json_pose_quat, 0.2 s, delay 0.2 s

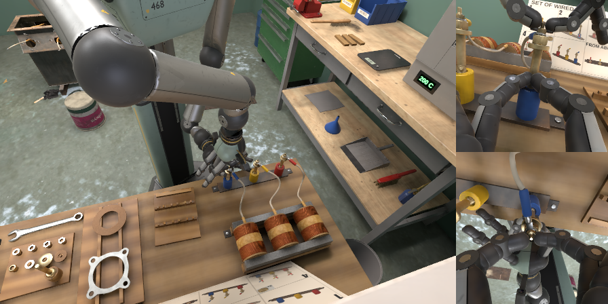R 393 -43 119, -4 0 -100, -18 -98 0, 4, tips 0 -12 129, 23 100 131, 0 10 130, -23 99 132. L 375 -35 62, 94 -28 19, -30 -95 10, 0, tips 0 7 144, 23 -96 134, 0 -6 148, -23 -95 135. Base. Camera 728 -372 762, -46 44 -77, 67 74 3
{"right": {"position": [0.393, -0.043, 0.119], "rotation": [0.001, 0.996, -0.092, -0.018], "gripper": 0.004, "thumb": [0.000, -0.012, 0.129], "index": [0.023, 0.100, 0.131], "middle": [0.000, 0.010, 0.130], "ring": [-0.023, 0.099, 0.132]}, "left": {"position": [0.375, -0.035, 0.062], "rotation": [0.151, 0.633, -0.060, 0.757], "gripper": 0.000, "thumb": [0.000, 0.007, 0.144], "index": [0.023, -0.096, 0.134], "middle": [0.000, -0.006, 0.148], "ring": [-0.023, -0.095, 0.135]}, "base": [0.000, 0.000, 0.000]}

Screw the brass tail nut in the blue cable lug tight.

{"right": {"position": [0.393, -0.042, 0.117], "rotation": [0.010, 0.841, -0.540, -0.014], "gripper": 0.000, "thumb": [0.000, -0.006, 0.126], "index": [0.023, 0.093, 0.136], "middle": [0.000, 0.001, 0.125], "ring": [-0.023, 0.092, 0.137]}, "left": {"position": [0.381, -0.037, 0.062], "rotation": [0.151, 0.634, -0.059, 0.756], "thumb": [0.000, 0.004, 0.143], "index": [0.023, -0.097, 0.134], "middle": [0.000, 0.007, 0.143]}}
